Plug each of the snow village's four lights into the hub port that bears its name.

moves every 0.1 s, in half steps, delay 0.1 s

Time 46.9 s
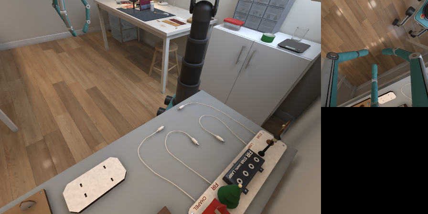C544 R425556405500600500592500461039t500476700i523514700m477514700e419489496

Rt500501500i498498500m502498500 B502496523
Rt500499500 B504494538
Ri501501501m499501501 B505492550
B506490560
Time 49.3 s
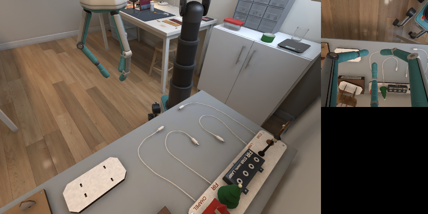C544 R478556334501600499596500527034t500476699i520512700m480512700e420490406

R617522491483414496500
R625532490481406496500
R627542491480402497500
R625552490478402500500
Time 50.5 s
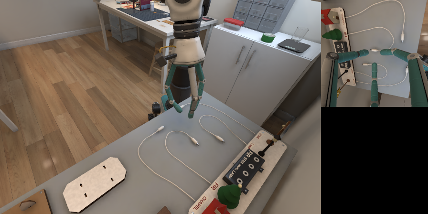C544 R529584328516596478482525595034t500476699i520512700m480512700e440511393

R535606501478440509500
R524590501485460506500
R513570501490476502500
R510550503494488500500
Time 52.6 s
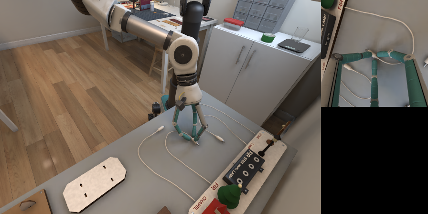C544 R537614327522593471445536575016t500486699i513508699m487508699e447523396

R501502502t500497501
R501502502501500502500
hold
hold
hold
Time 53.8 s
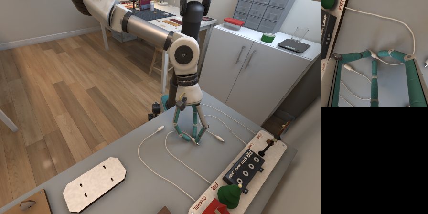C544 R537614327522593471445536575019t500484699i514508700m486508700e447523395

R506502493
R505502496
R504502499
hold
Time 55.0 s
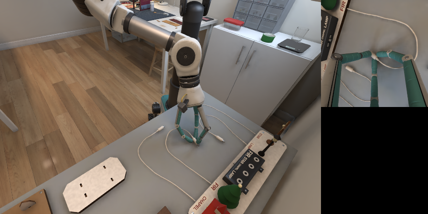C544 R538614325521593471445536575012t500485699i510506700m491505700e449523394

R501490502t500509498i487493495m511494496
R501478502t500509498i487492495m512493495
R501464502t500510497i486491494m514493494
R501458504t500510496i484491493m516493493
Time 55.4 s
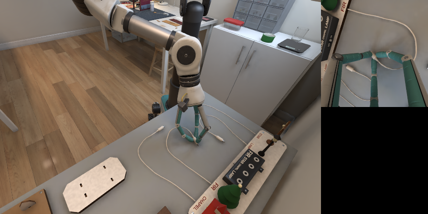C544 R538613325521593471445536575008t500488699i509505699m491504699e448523394

Rt500510497i483490493m517493493
R501482502t500511496i481490491m519492492
Rt500511496i480489490m520491491
Rt500512496i479488490m521491491
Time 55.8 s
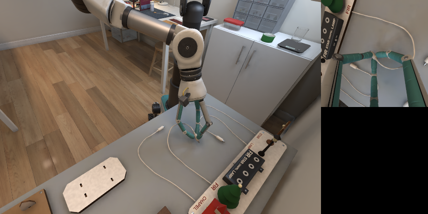C544 R538609325521593471445536575007t500489698i508505699m491503699e447521393

Rt500513496i478487490m523490490
Rt500514495i476487489m524490489
R503496501502504499500t500515494i475486488m526489488
R506492500505510496500t500516494i474485487m527489487
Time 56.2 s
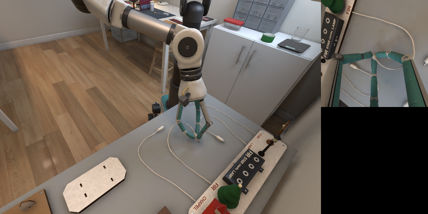C544 R538608325521593471445536575007t500489698i508505699m492503699e447521393

R512484498509522490500t500517494i472485486m528488486
R521474492517538483500
R529466487525554475500
R538460481531568471500
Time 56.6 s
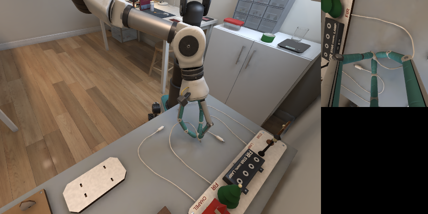C544 R540606324523594474457534584006t500490697i508505699m492504699e448521393

R545458478536578467500
R549458477541582467500
R553462477543584468500t500516494m529489486
R557466476546586469500
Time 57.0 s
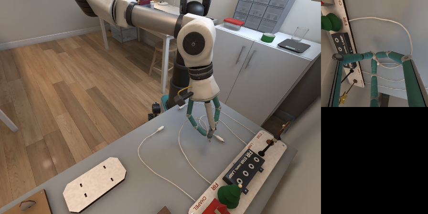C544 R547600321530593481500519598006t500490697i508505699m492504699e452523391

R559470475549586470500
R560474472549586472500
R560478472553584475500
R562482472553582477500
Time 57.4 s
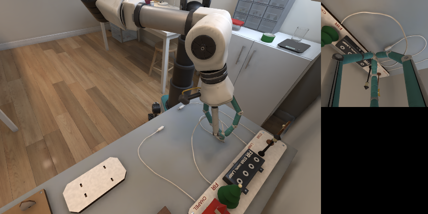C544 R557596317539592490546490588006t500490697i508505699m492504699e460525388

R564486471555582481500
R565492468557582482500
R565498468556578485500t500517493i473484486m526486487
R565504468551570487500
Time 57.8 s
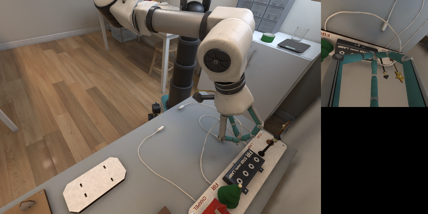C544 R567594313546589499576461552006t500490697i508505699m492504699e472528384

R563510469541556490500
R559514470529540493500
R551518472518524495500
R543520477
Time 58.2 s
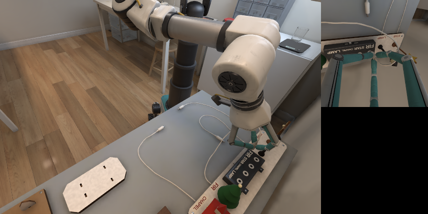C544 R577596308551586504584449518006t500490697i508505699m492503699e485528381

R531516481
R521512488
R512508493
hold
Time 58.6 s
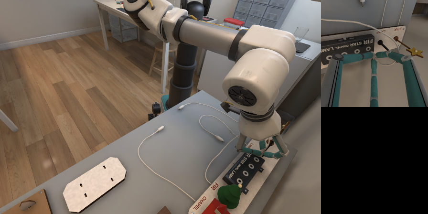C544 R582599305552585505584448514006t500490697i508505699m492503699e494527379

hold
hold
R501498502
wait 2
R501502504502502499500
R500508504501502497500
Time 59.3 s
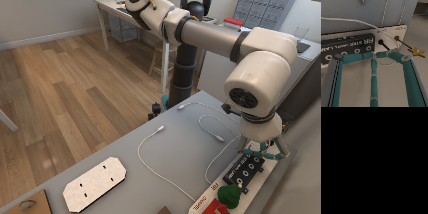C544 R582599304552585504584448514006t500490697i508505699m492503699e495527379

R500512504500502496500
R499514503500500496500
R499516503
R500516504
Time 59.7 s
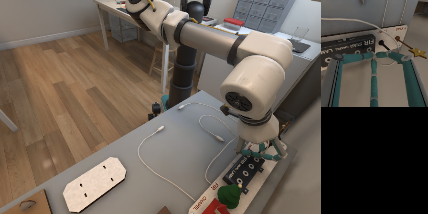C544 R582601304554584504583446513006t500490697i508505699m492503699e495528379

R500516504
R500514504
hold
hold
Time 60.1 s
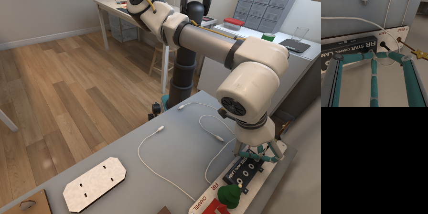C544 R582603304554584505583445513006t500491697i508506699m492504699e496528380

hold
hold
R500512504t500520492i469481483m531483483
R500516504t500523490i465479480m535481480
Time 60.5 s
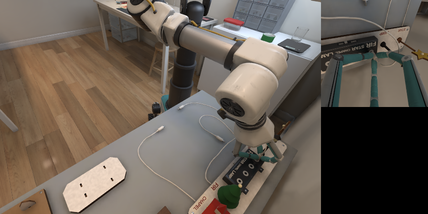C544 R582604304555584505583445513006t500491696i508506699m492504699e496528380

R500520506t500523490i465478479m536480480
R498522507
hold
hold
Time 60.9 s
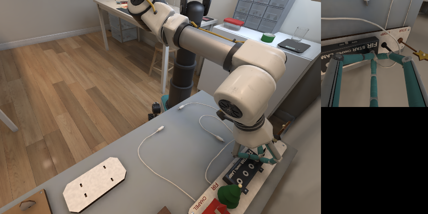C544 R582605304555584504583445513005t500494695i505510698m490501699e496528380

hold
R505508502t500516494i478473485m534493483
Rt500507499i495484496m522500491
Rt500508499i494484496m522500492
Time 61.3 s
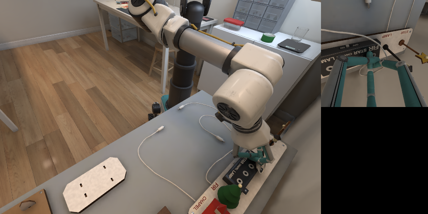C544 R582607305554584505583446513019t500509689i478500686m505484689e497529380

Rt500484510i521499513m495516510
Rt500487509m496516509
Rt500489508m497515508
Rt500493506
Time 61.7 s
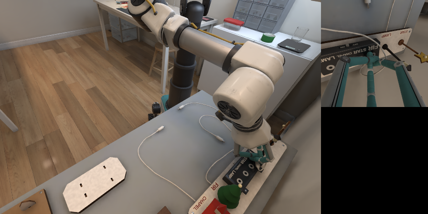C544 R581606305554584505583446513014t500507695i481501693m503485694e496529380

R503500501t500493503i513496504m502512503
Rt500504498i500488497m516503495
Rt500514492i488480488m529496486
Rt500519490i483478484m534493481
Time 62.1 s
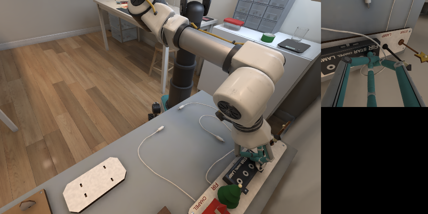C544 R581606304554584505583446513016t500509695i480501692m503486695e496528380

Rt500517491i486479486
Ri492481490m526497486
Rt500510494i494482492m523499488
hold
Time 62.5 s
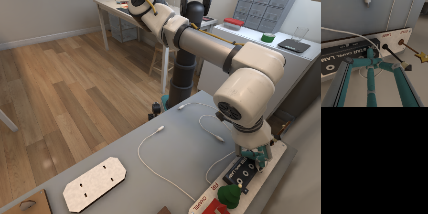C544 R581606305554584505583446513031t500516691i472498687m512481690e496529380

hold
hold
hold
hold
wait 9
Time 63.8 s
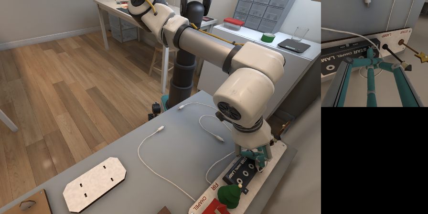C544 R581606305554584505583446513031t500516691i471498687m512481690e496529380

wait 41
R501492502t500508496i497484494m521500490
R501484502t500507497i496488495m519499491
R501468502t500497500i507494500m508506497
R501454502t500477506i528507509m486519506
R501440502t500464508i544516512m470528508
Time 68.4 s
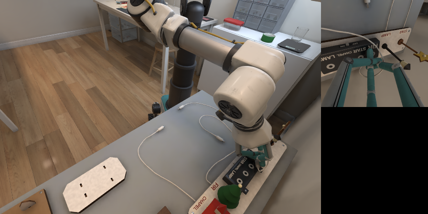C544 R581605305554584505583446513030t500515691i472498688m511481691e496528380

R501432504t500464508i544516512m470529508
R501434504i532508507
R501446504t500493501i511501501m495508501
R501466502
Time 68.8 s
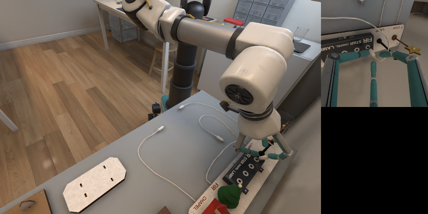C544 R581595305554584505583446513031t500478699i517513699m480509699e492527379

R501482502
hold
hold
hold
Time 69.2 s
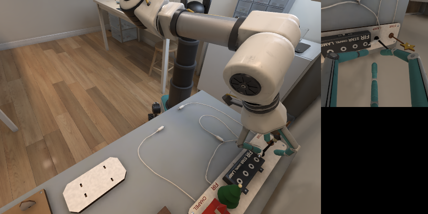C544 R581591305554584505583446513034t500476699i520512699m480512699e491526379

hold
R499498509495496504500t500504500i497498500m503498500
R496498519490492506500t500504499i495497499m505497499
R491500538481484512500t500502500i499499500m501500500
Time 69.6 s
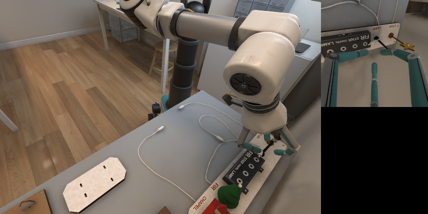C544 R581591305554584505583446513032t500478699i519512699m481511699e491526379

R489504556474476516500t500502500i499499500m501499500
R493512576465466526500t500505498i494496498m506497498
R500518588458460531500t500501500i499499500m501499500
R516530590458456536500t500498501i502501501m499501501
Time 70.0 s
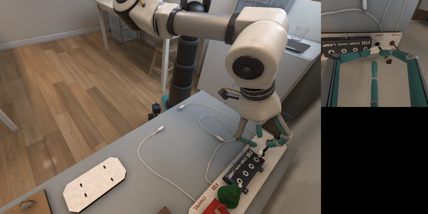C544 R579592311547588499585455529022t500482699i515509699m485509698e485529382

R529540581458456536500m497502502
R543548561465460531500
R548550541473468525500
R544544519483478517500
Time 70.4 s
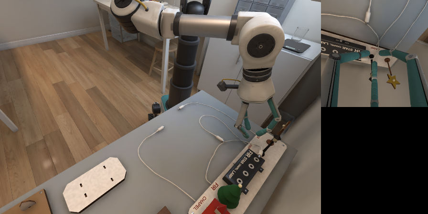C544 R581599323531594488581481556026t500480699i517510699m483510700e483532385

R536534505489486511500
R525524497
R518514495
hold
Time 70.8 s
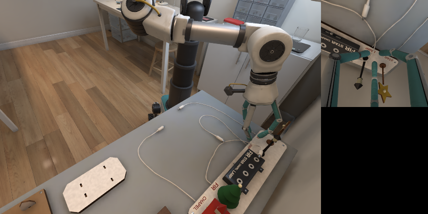C544 R587605325525595483576492565026t500480700i517510699m483510700e490533385

R506502500
hold
hold
hold
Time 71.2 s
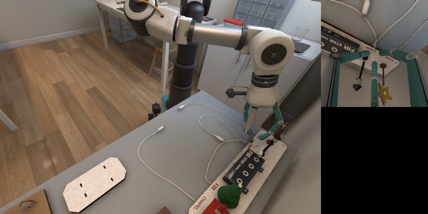C544 R588606324525595483575492565026t500480700i517510699m483510700e491534385

R507510495497500497500t500501500i499500500m501499500
R511520489492500495500t500505499i494496498m507496498
R514528486492500495500t500502500i498499500m502499500
R512528487t500502499i498499499m503498499
R511524489t500506498i494497498m507496498
